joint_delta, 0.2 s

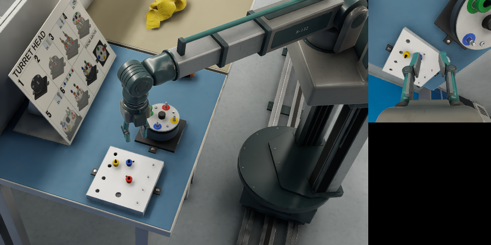R joints -25 92 117 117 0 -92 100, 677 297 904, 0 0 -100, -96 -26 0, 36. Torso joints 622. Camera 724 1187 2065, -13 -62 -78, -99 12 7

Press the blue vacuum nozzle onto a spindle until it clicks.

R477481517517500520305500
